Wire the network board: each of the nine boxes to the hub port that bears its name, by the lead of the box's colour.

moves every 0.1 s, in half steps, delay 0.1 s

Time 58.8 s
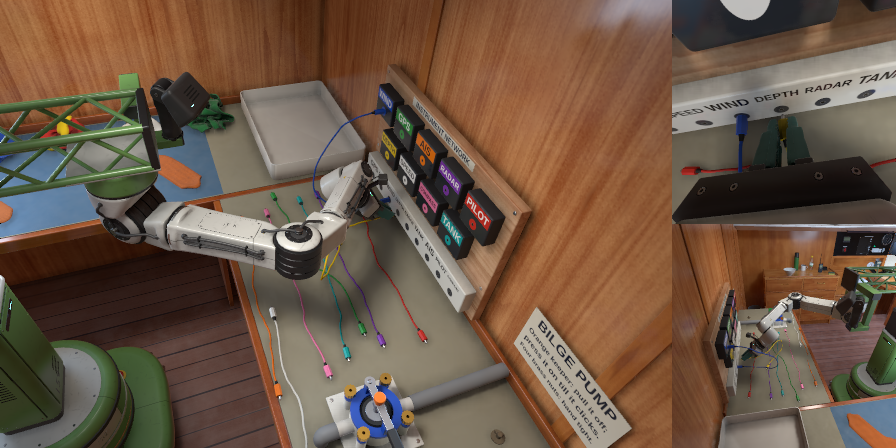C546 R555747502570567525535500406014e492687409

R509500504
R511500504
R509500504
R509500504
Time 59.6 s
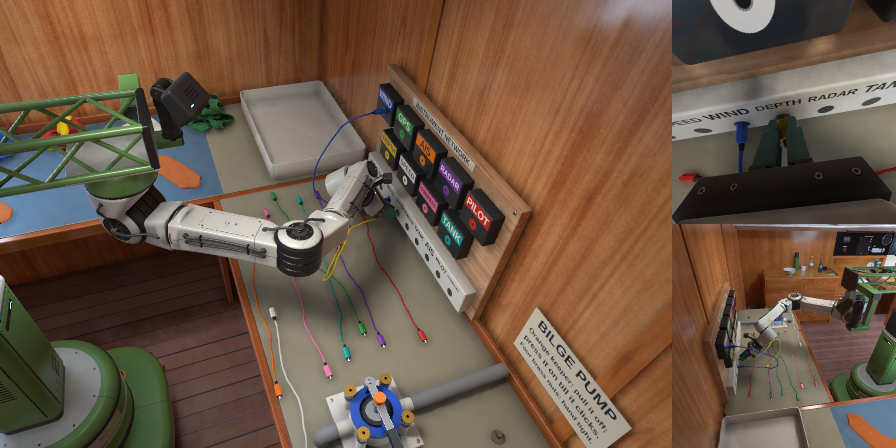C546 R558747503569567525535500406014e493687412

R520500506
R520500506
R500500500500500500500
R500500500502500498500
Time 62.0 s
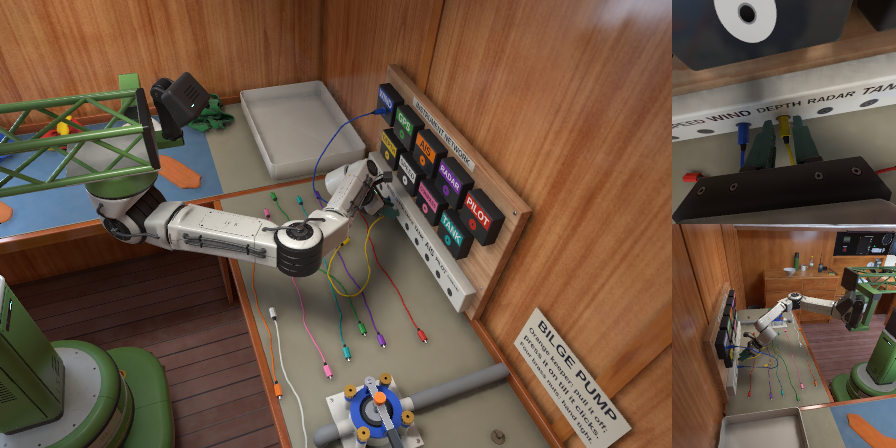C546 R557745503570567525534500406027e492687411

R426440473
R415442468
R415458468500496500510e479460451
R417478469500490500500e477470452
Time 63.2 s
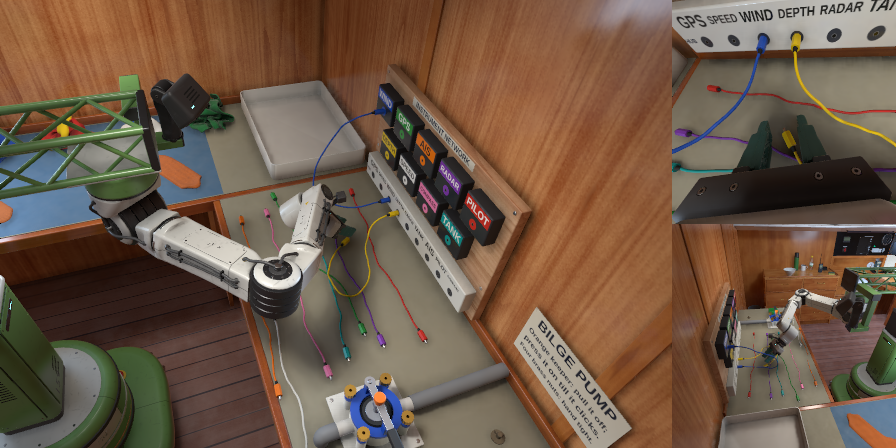C546 R524755491560567544559500419037e483688387

R500512500
R500508500
hold
hold
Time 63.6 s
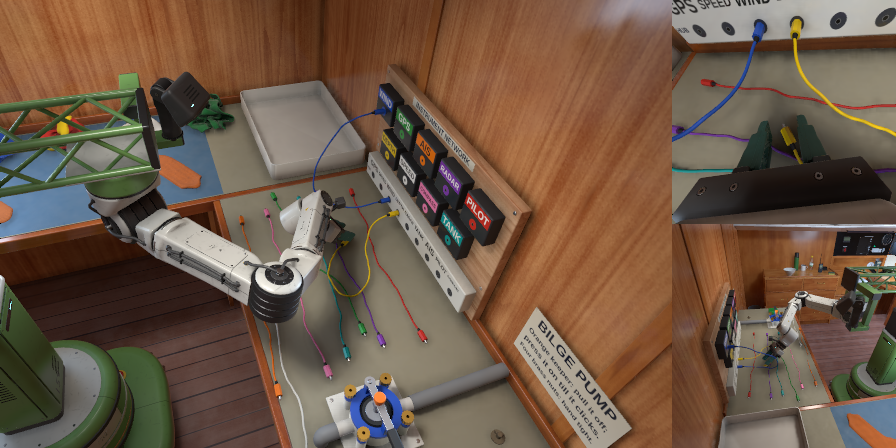C546 R524758491560567544559500419037e483692387

hold
hold
hold
hold
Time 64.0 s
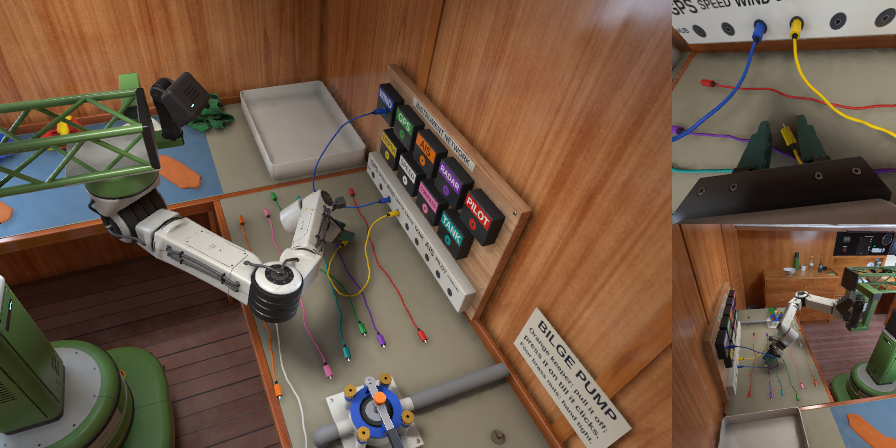C546 R524758491560567544559500419037e483692387

R500502500500494500487
R500504498500488500500
R501510496500478500500
R499512496500470500500
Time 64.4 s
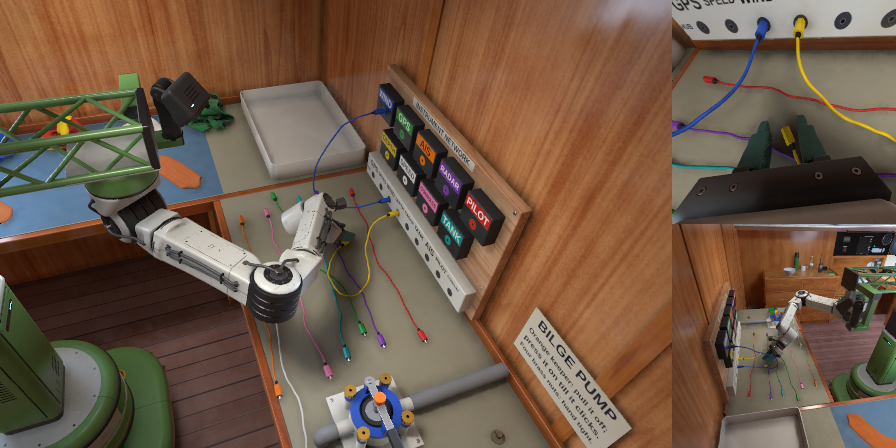C546 R524758491557567547563500423037e482691386

R499512496500468500500
R499512496500472500500
R502514498500478500500e504458509
R500514498500484500500
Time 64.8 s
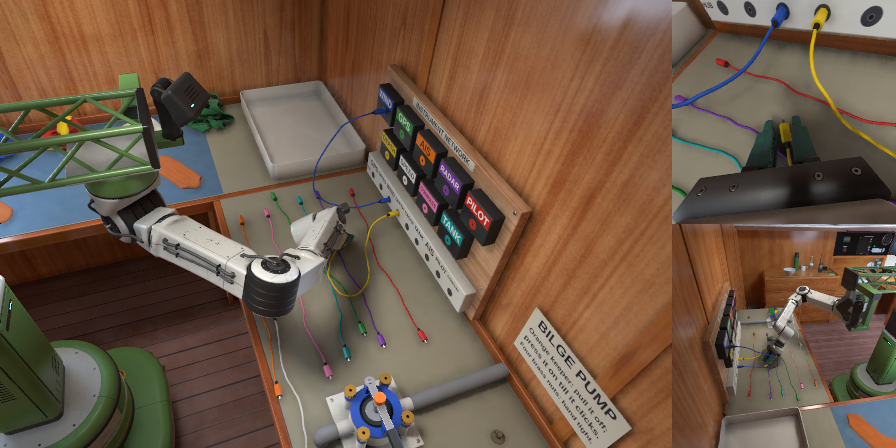C546 R524761490546567558578500438024e481684384

R500516498
R500518498
R500514500
hold
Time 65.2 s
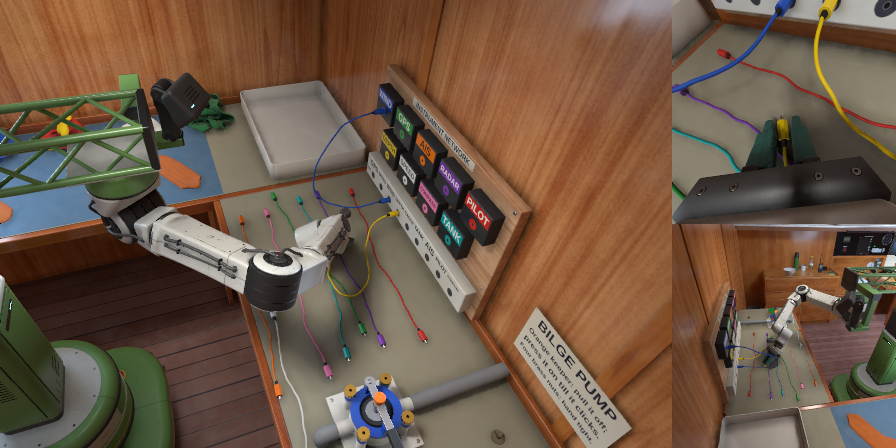C546 R524765490543567560581500442024e482682386

R500504500
R500508500
hold
hold
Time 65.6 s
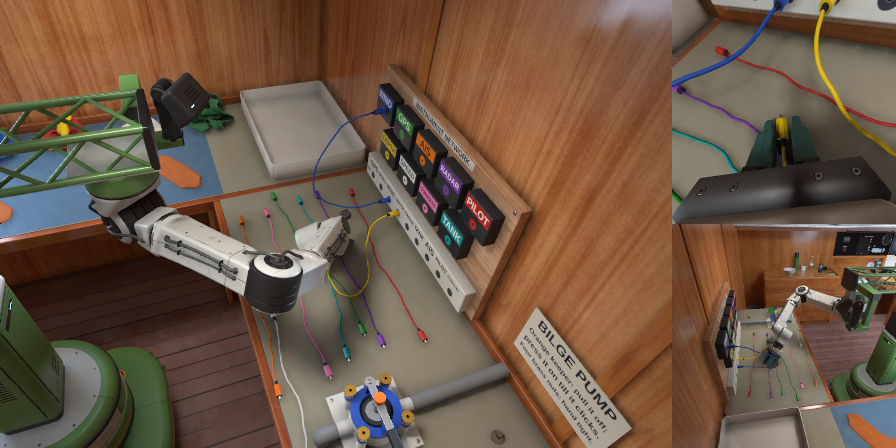C546 R524766490543567560581500442024e482683386

hold
R500500500500500500476
hold
hold
R500498500
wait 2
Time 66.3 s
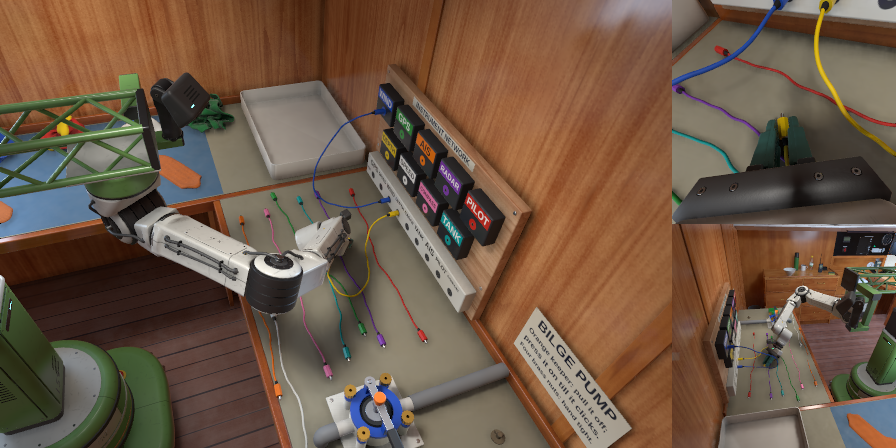C546 R524766490543567560581500442015e482683386

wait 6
R498500500
hold
hold
hold
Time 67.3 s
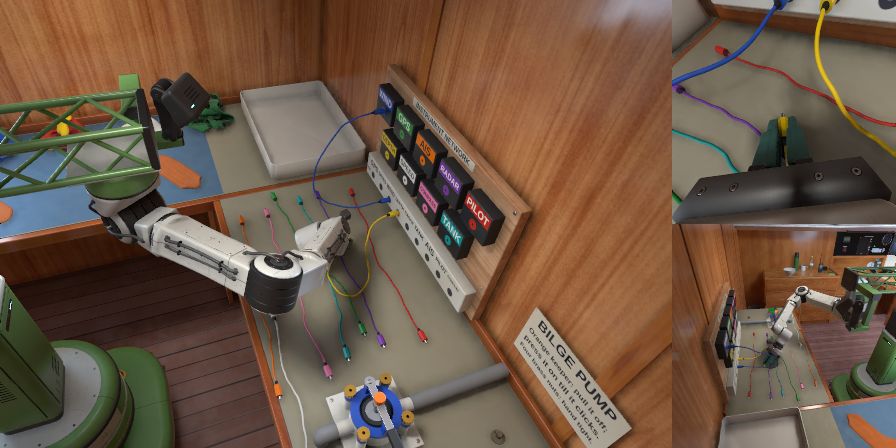C546 R524766490543567560581500442014e482684386

R500480500
R500454500e499452504
R500422500e495418507
R498400502e488396511
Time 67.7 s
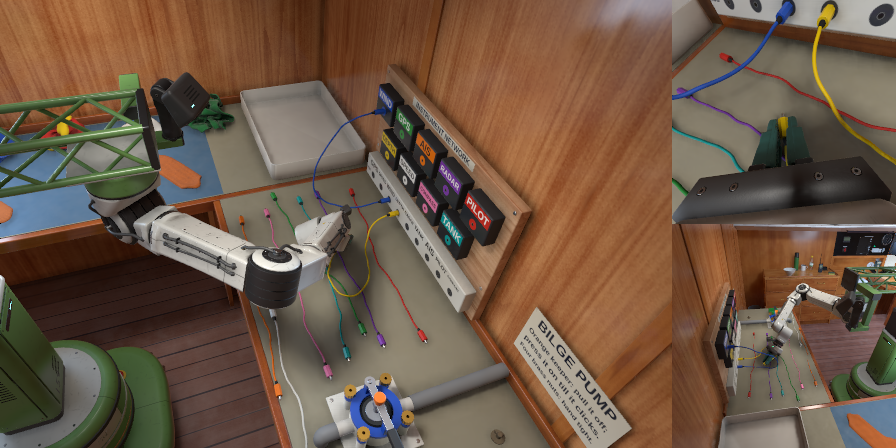C546 R524760490543567560581500442014e482679386

R498390511503506503500e484402512
R497390523507514505500e484422512
R498394535512524508500e490452512
R498402546514532509500e502482516
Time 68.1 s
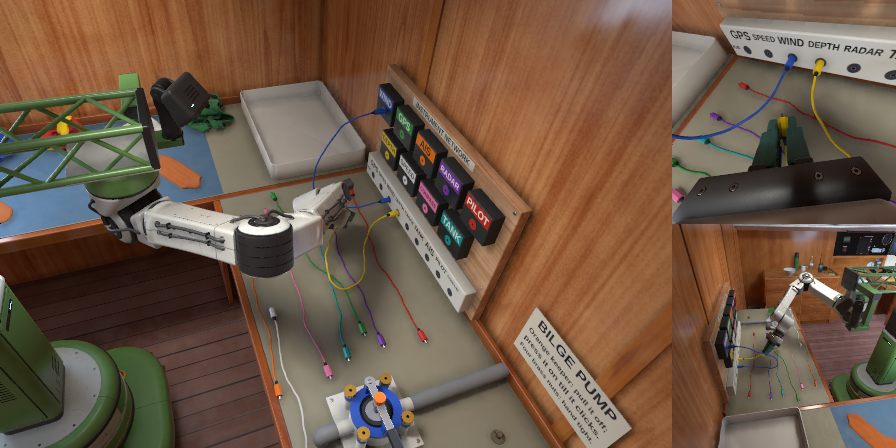C546 R524738493546566559577503436014e479660388

R497406552515534511500e512508516
R497406552515534511500e516504527
R497406550515536511500e517490539
R497406552515534511500e523500546
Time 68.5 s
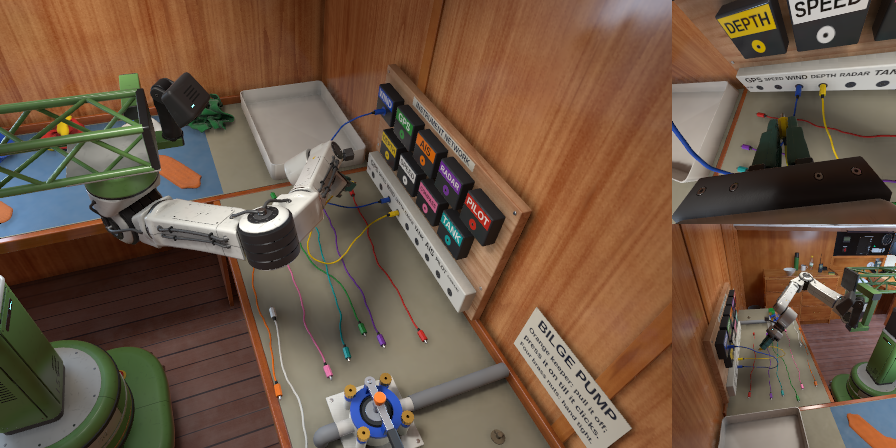C546 R523718504554564554558517421014e480658392

R501416549514532509500e522496552
R509432549512530510500
R526468552510522506500
R547506553505514503500
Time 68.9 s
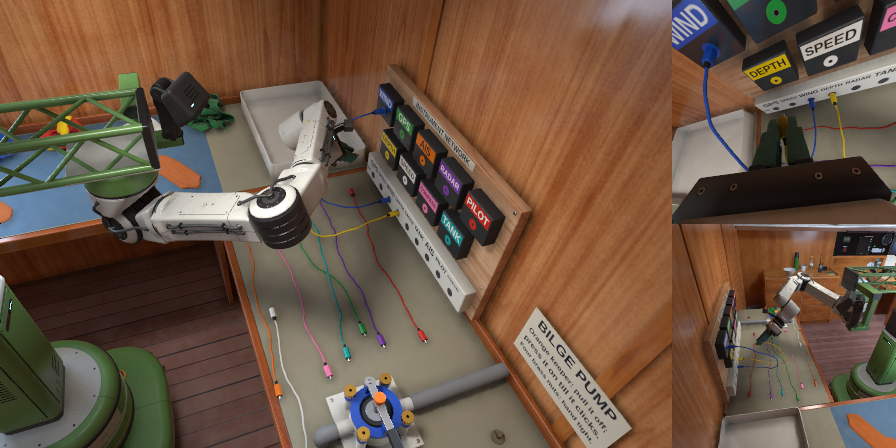C546 R524702514561564547537529412014e485656403

R565538551502506502500
R571554550
R567554542
R555542535
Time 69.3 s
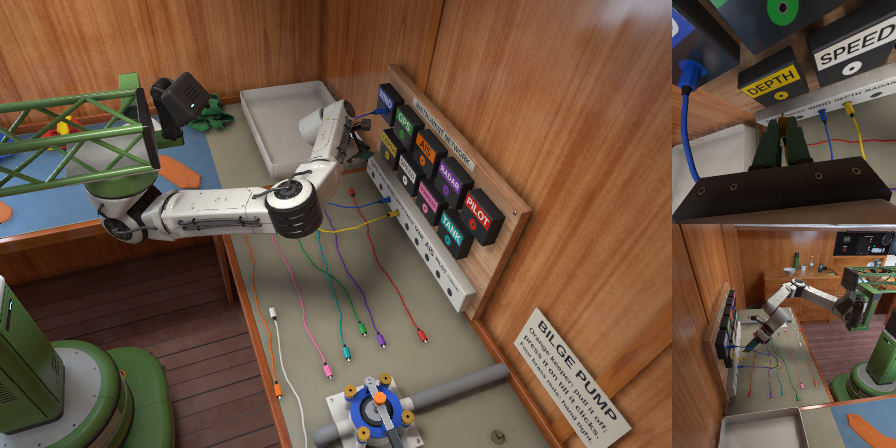C546 R538710525562564545533531411014e490662416

R535526521
R518512508
R507502503
hold
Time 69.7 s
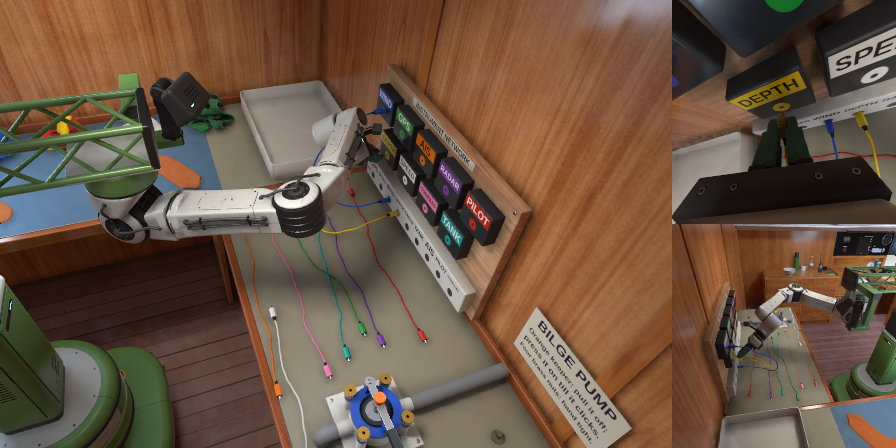C546 R544715529562564545533531411014e493668421

R498500500
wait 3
R502500500
R504500501
R509500502
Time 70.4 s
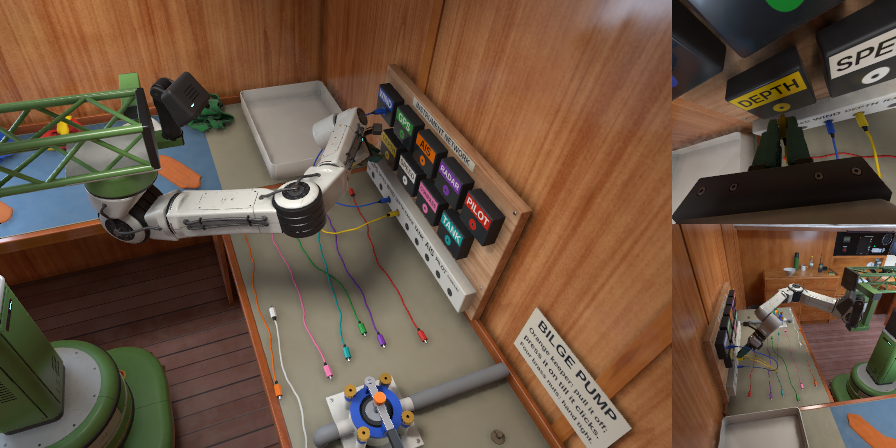C546 R544715529562564545533530411014e493668422

R509498502
R511498504
R511498504
R511500504
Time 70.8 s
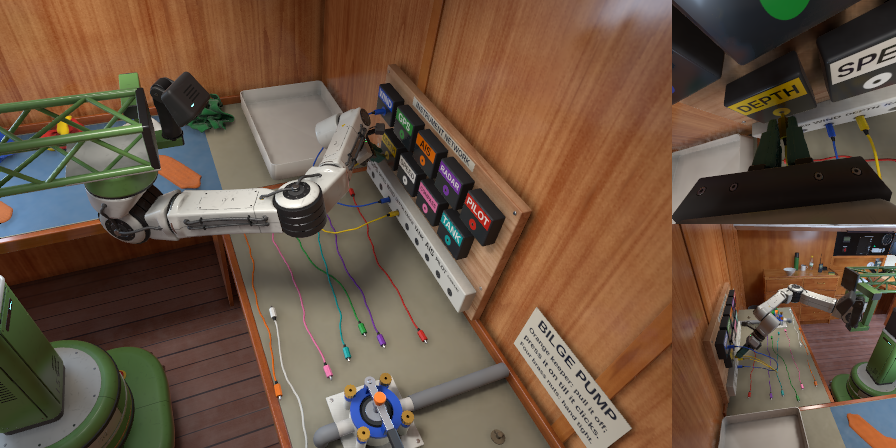C546 R546715530562564545533530411014e493669423

R513500503
R513500505
R515502505
R520502506
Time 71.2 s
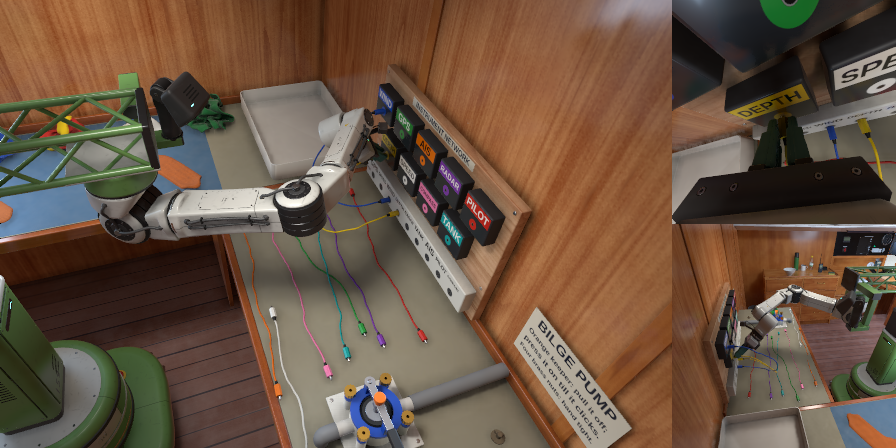C546 R548714530562565545533530411014e493669423

R520502506
R500500500500500500500
R500500500502500498500
hold
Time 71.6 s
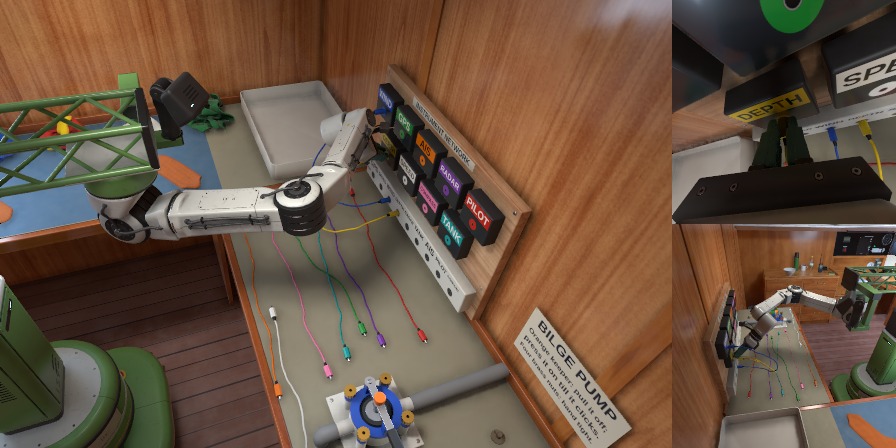C546 R548715531561565545534530411014e493670424

R502500500
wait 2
R502500500500500500513
hold
R502500500500502498500
hold
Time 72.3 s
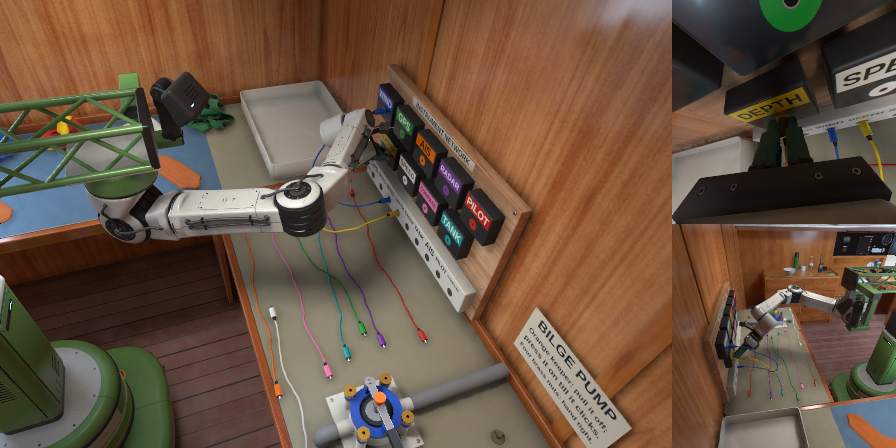C546 R548715531562564546534531411014e493670424

R500500500500500500500
hold
hold
R490490494
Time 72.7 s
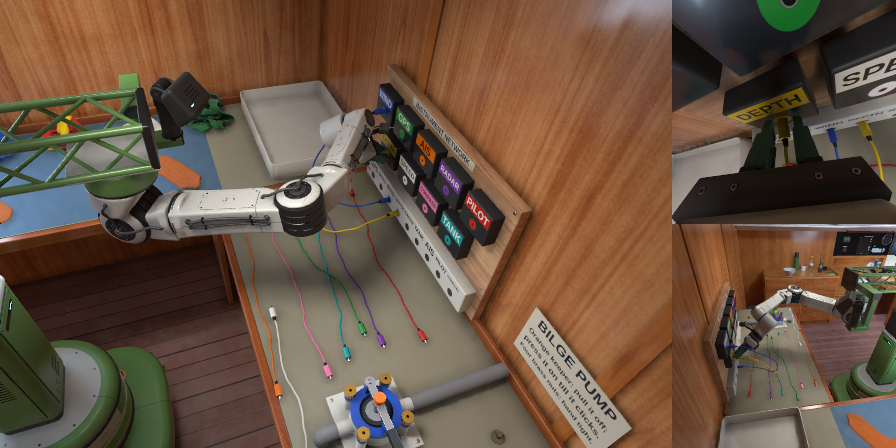C546 R549715531562564545533530411027e493670424

R478476484
R459458470
R437444459
R423440450
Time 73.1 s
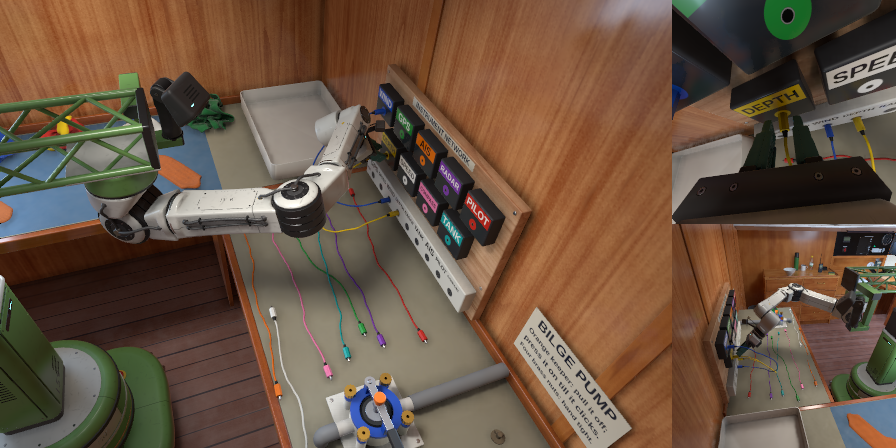C546 R544710527562564545533531411027e492666420

R414448447500502500503
R429466438498508500500
R453488427497516503500
R485512413495526503500e486504454
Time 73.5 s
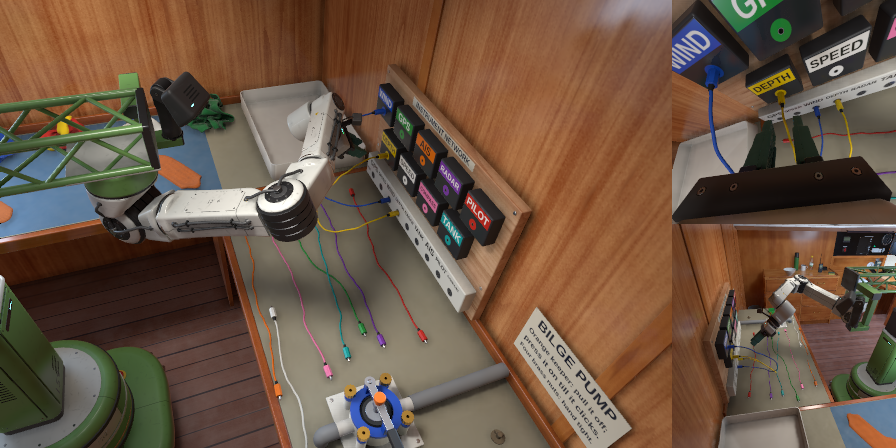C546 R528700516564563544532530410027e487657408

R511532403493534504500e491518461
R529544399491538504500
R533546398491538504500
R533546398491540504500
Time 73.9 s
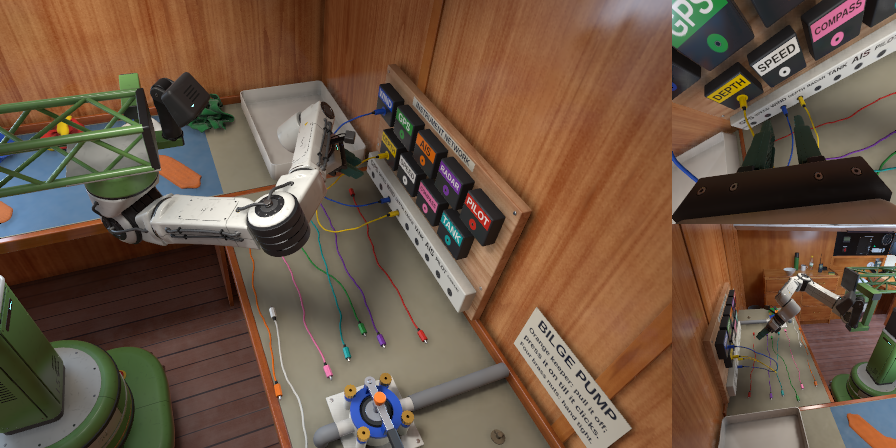C546 R529705497570567526510526404030e484658399

R532546396491540504500
R531544399490540502500
R531546399490538502500
R529546399491538504500
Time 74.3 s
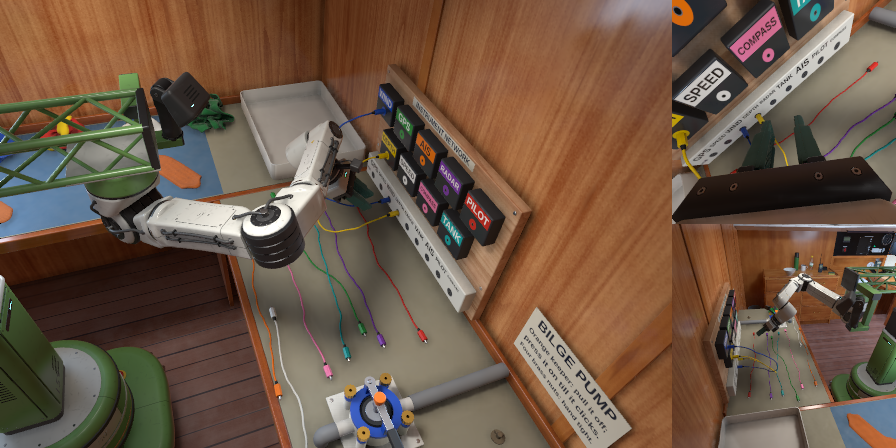C546 R536715475572569501482520404030e482660394

R529544399491540504500e497510486
R529542399491540504500e498510490
R529544399491538504500
R527544400491538504500
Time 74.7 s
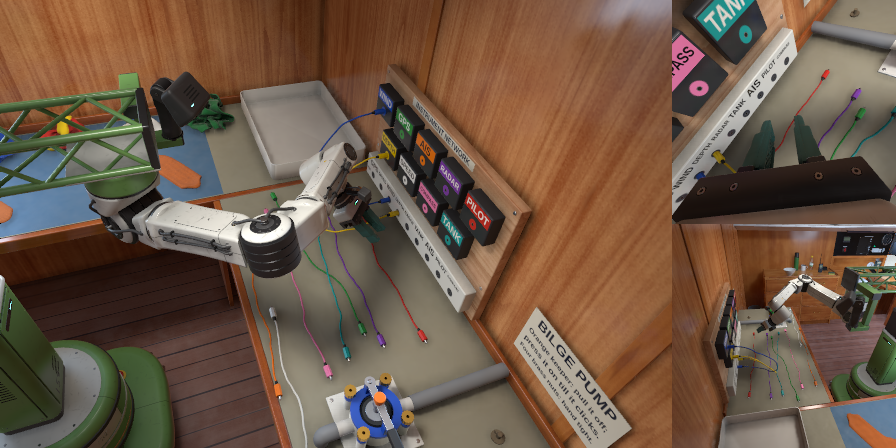C546 R542724454567570477455513412030e481662390

R525544400490540502500
R525544400490540502500e503518497
R525544400490538502500e504514501
R528544404491538504500e507520505
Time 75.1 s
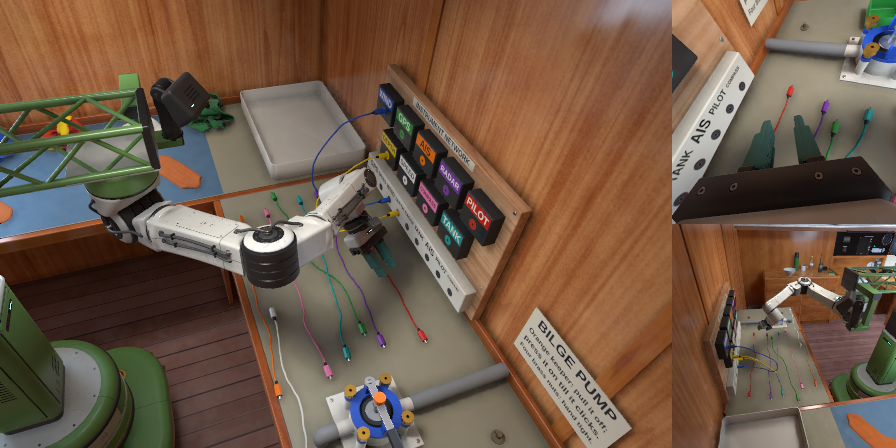C546 R548734433555570455432507427030e481667388

R533550409493538504500
R547558428492532502500
R563566453494524501500
R568564483496516501500
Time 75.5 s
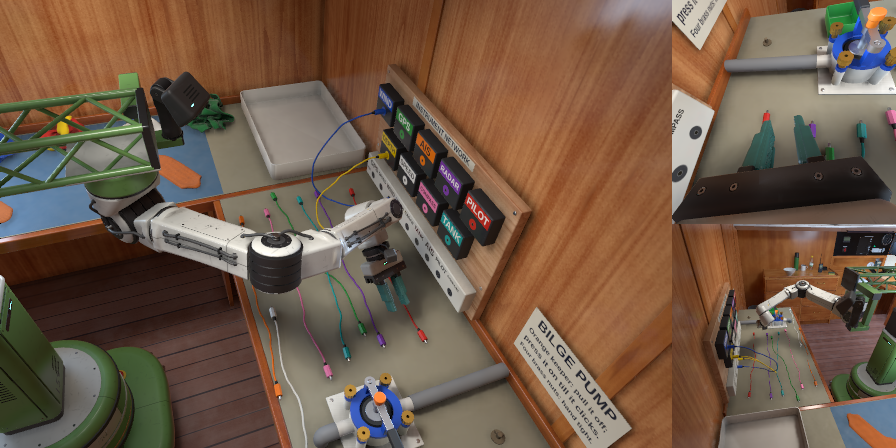C546 R555745414539568438415501447030e484674391

R562556505
R546538514
R527520510
R512506508
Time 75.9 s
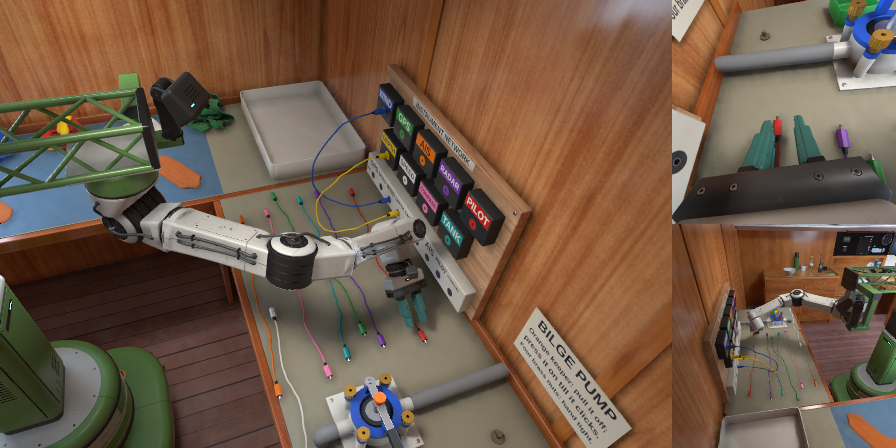C546 R568757413534567434411499454030e490685402

hold
hold
R500498500
hold
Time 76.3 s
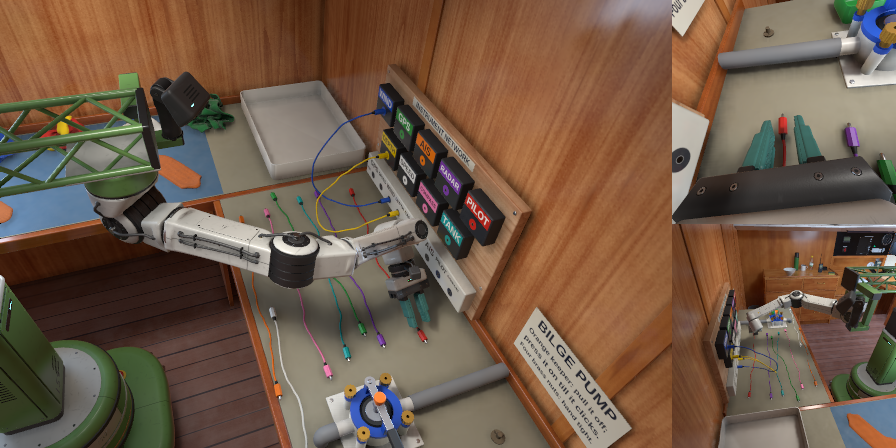C546 R569758413535567434411500454030e490686403

R500500500
R505508495
R510520492
R514532489
R512536489
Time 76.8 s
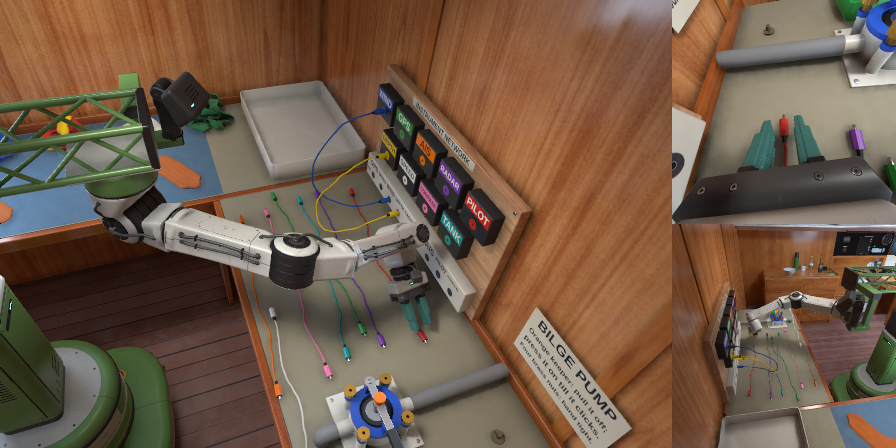C546 R571760412535567434411500453030e490688404

R510530492
R505520497
R502508500
hold
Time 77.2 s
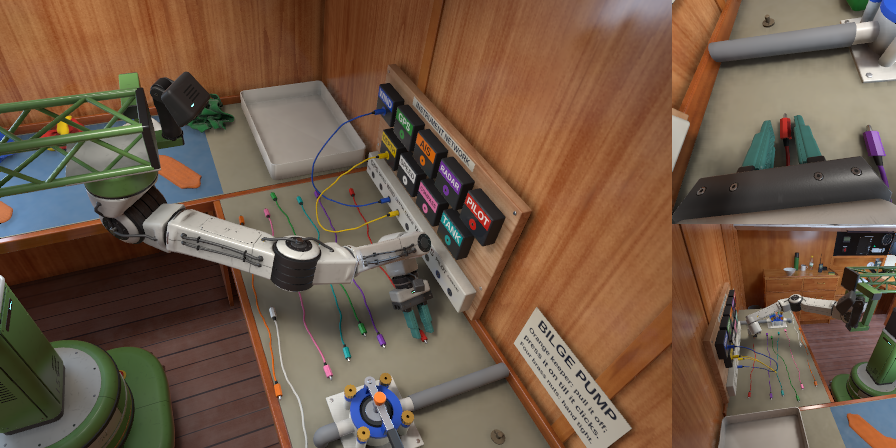C546 R573766411535567434411500454030e491692406

R500500500500500500470
hold
hold
hold
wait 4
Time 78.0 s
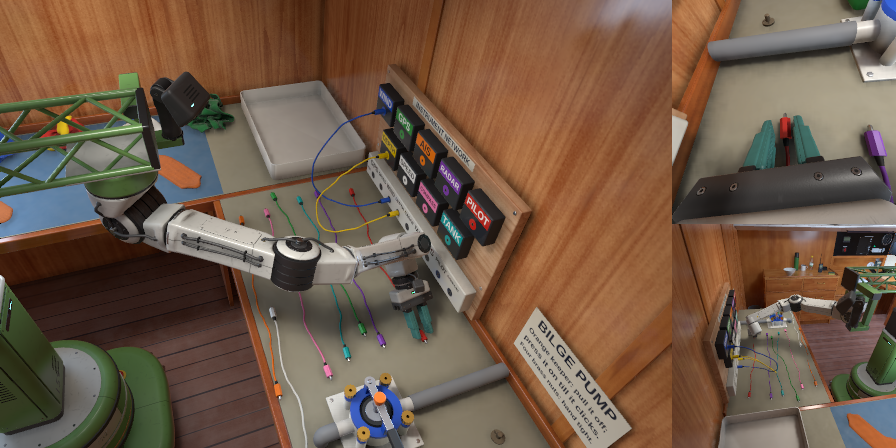C546 R573766411535567434411500454024e491692406

hold
hold
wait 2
R491480504
R479460507
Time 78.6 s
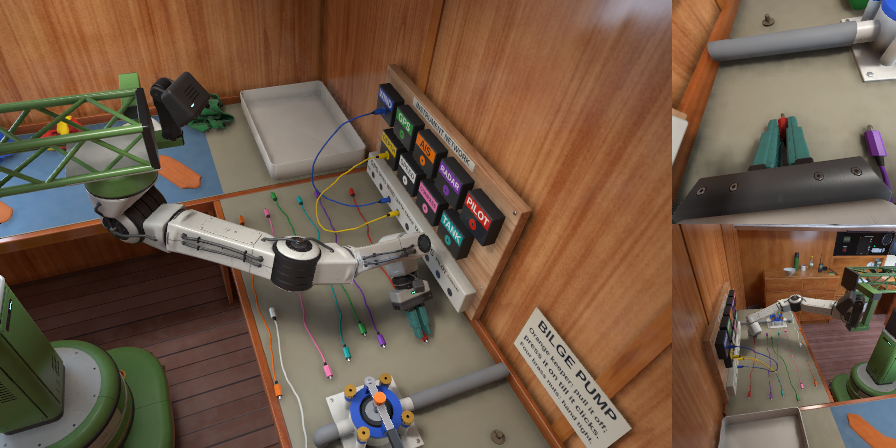C546 R573766411535567434411500454014e491692406

R455446500
R430446489
R408452475
R400460465
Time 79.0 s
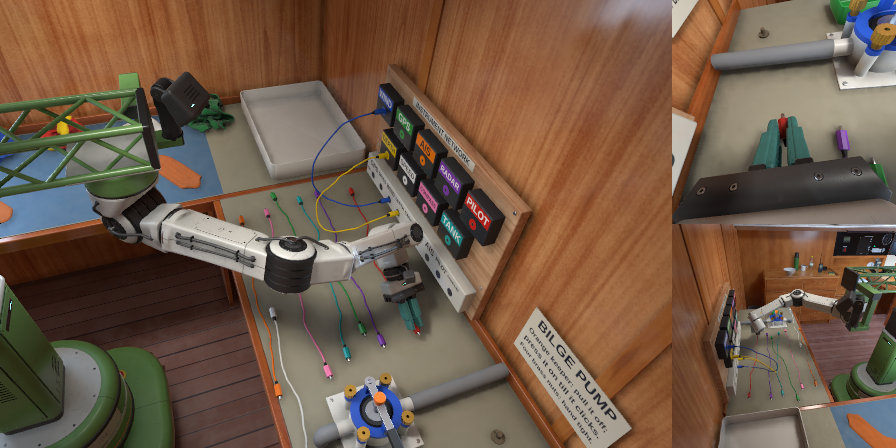C546 R564757411535567434412500453014e488684397

R408454453500498502500
R420440446500492502500
R449420444500488500500
R473408443500484500500
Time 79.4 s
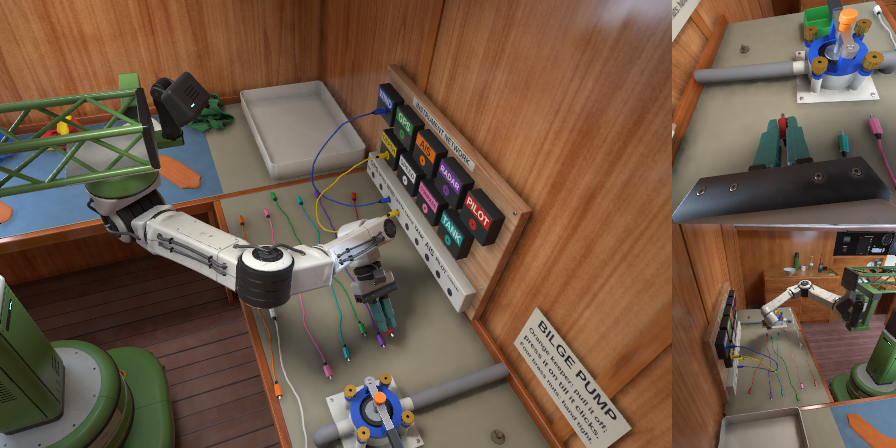C546 R545747402537567435413500450014e477672380

R493400442500482500500
R501398442500480500500
R506398445500478500500e425462449
R507398447500478500500e426490445
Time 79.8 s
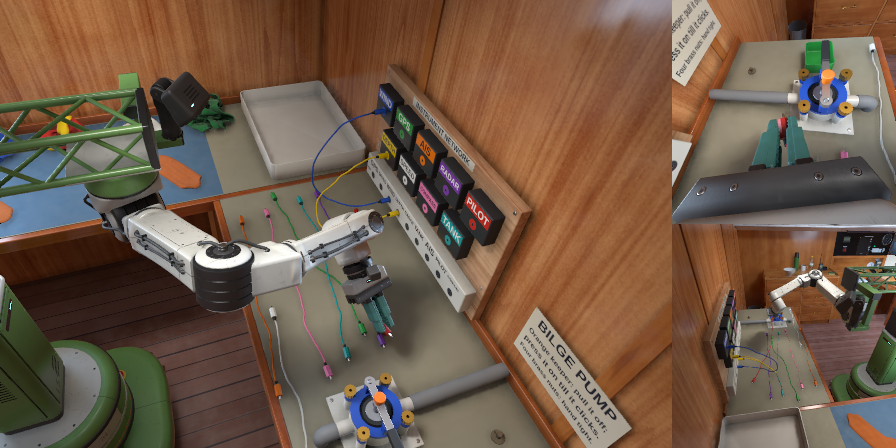C546 R542727390545567441420500440014e462657369

R506398445500478500500e429498448
R506398445498480500500e435500455
R506398445500480500500e440504462
R507400447500478500500
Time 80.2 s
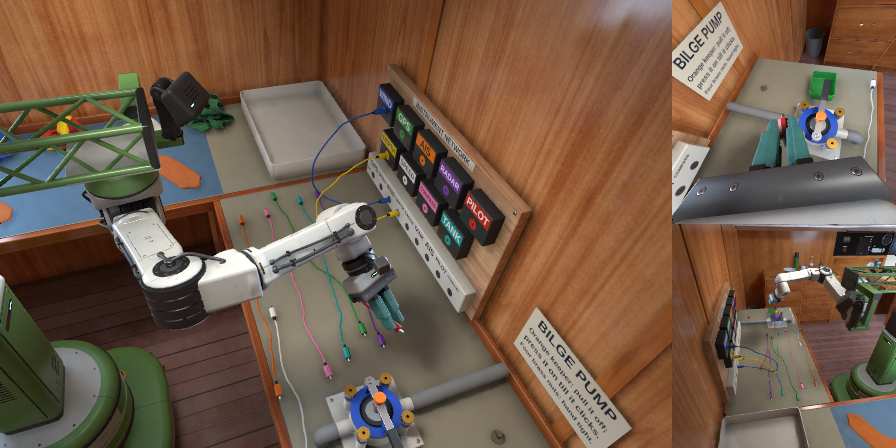C546 R543705379553567448431500428014e447655358

R508404455500474498500
R510416471500468498500
R512442497500464500500
R513472524500462500500
